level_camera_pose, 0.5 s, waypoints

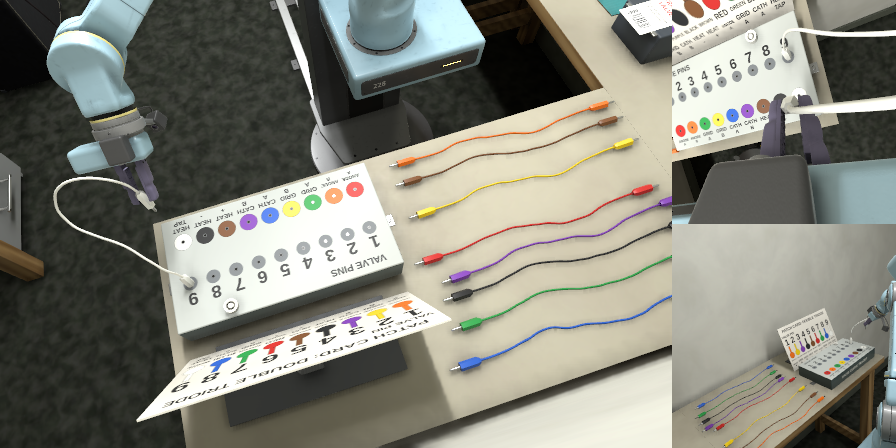R -319 572 322, 17 77 -62, -98 6 -19, 13. Camera 780, -6 91 42, 100 7 0
R420643331517577438402506481013

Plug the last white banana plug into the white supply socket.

R421667328519581444405501470007
